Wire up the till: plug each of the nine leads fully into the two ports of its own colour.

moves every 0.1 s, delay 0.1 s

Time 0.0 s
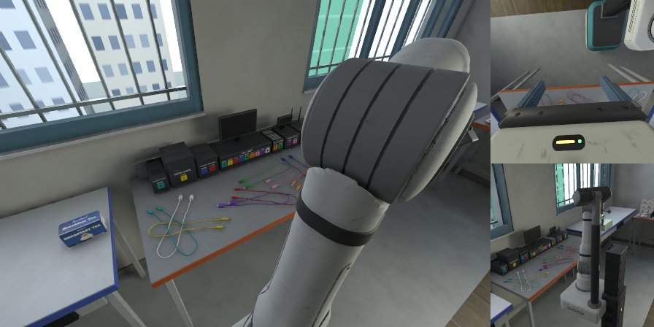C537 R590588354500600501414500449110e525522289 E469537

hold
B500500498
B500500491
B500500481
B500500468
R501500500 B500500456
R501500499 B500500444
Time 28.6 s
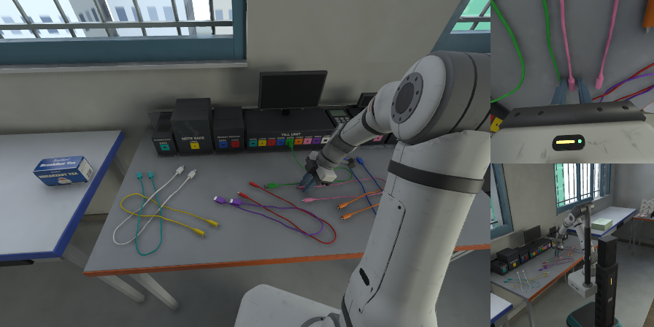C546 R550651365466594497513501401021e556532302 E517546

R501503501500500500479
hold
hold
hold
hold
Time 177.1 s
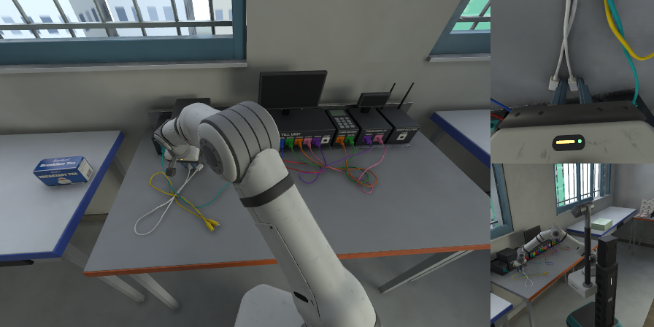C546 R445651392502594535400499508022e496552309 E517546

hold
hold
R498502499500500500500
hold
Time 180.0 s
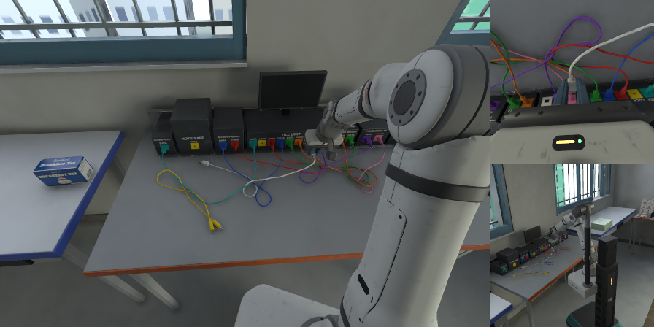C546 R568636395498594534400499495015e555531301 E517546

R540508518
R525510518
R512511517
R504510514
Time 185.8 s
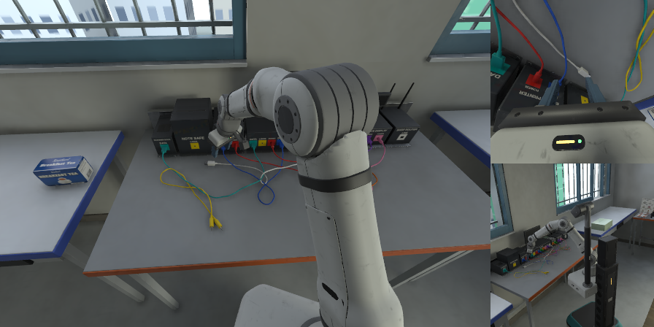C546 R471636396475594524431500427052e518539308 E517546

R484505501
R490503500501498500500
R494501501
R497500500
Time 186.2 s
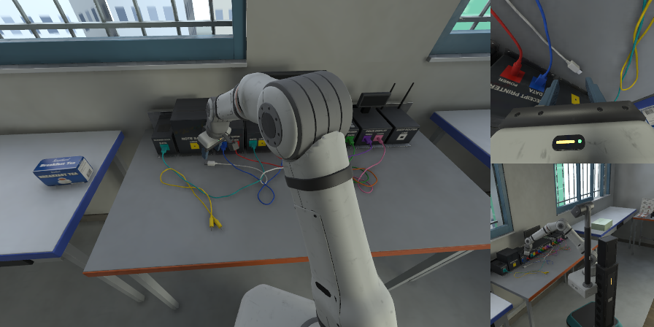C546 R464638397473594523435500424052e516541309 E517546

hold
R500500500
hold
hold
R500502499500494500497
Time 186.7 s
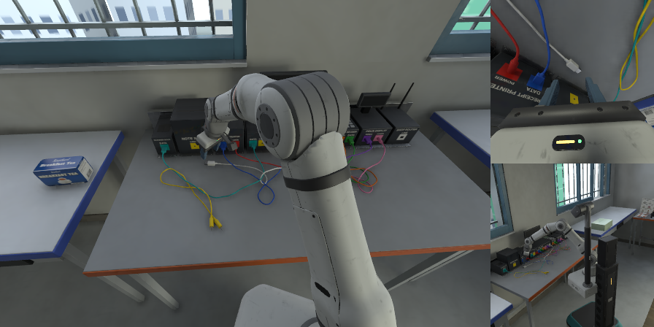C546 R464638397473594523435500424052e516541309 E517546

R501505498499488500493
R501509497499478500500
R501512495500470500489
R501513494500465500500
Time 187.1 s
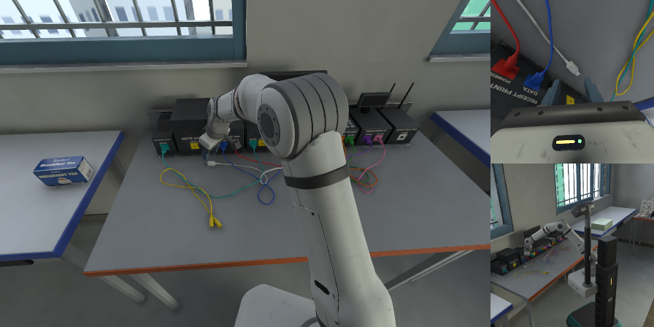C546 R464641395468594514459500409040e517543312 E517546

R502514495500466500500
R502518495500475500500
R501520497500486500500
R501517498
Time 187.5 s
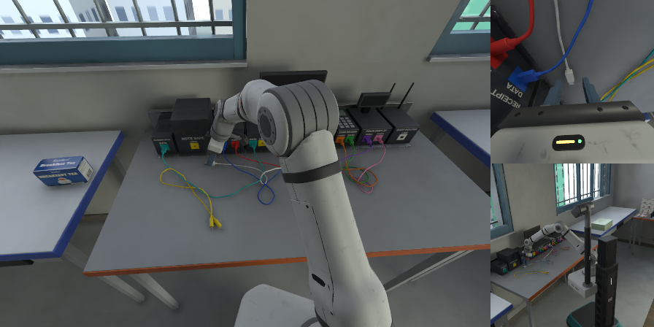C546 R465648394465594502494500400040e516548318 E517546

R501512499500499500460
R501506499
hold
hold
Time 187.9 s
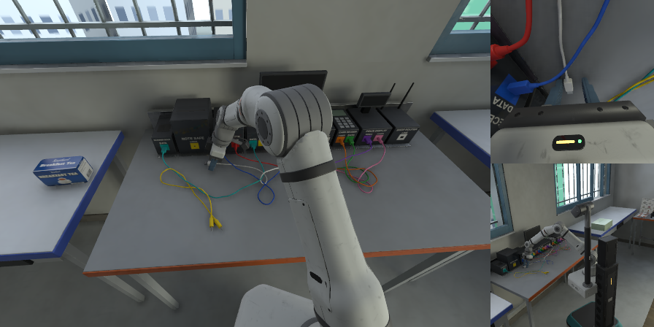C546 R465651393465594502495500400024e516549319 E517546

hold
hold
hold
hold
R498494498500504500500
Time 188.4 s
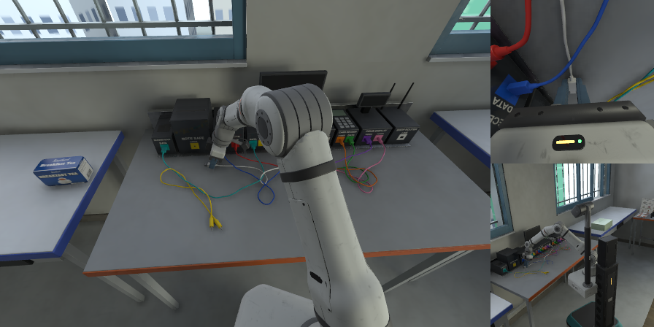C546 R465651393465594502495500400015e516549319 E517546

R497485495500509500500
R496469488500517500500
R496460483500524500500
R498465485500530500500
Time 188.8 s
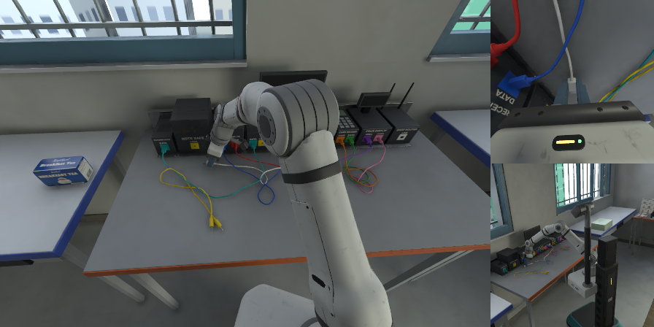C546 R464643390466594508478500403015e517541310 E517546

R502478489500534500500
R506488491499536500500
R508489489499536500500
R509490488500536500500
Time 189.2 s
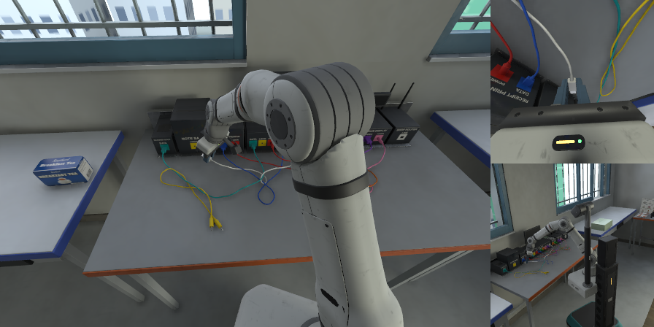C546 R465634385473594522435499424015e519533299 E517546

R510491489500536500500
R514491489500537500500
R520491490499536500500
R532493492499530500500
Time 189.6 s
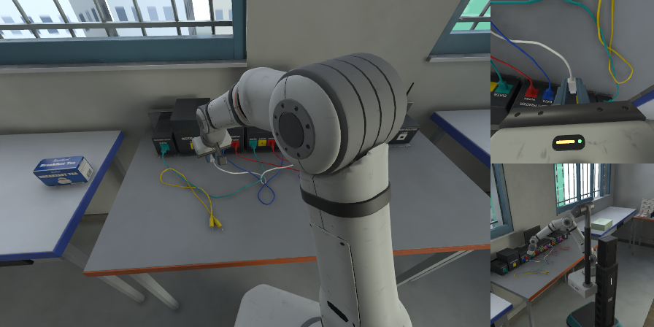C546 R472630380489594533404499472015e520529292 E517546

R545496496500523500500
R555499500500515500500
R560500503500510499500
R561501505500508499500
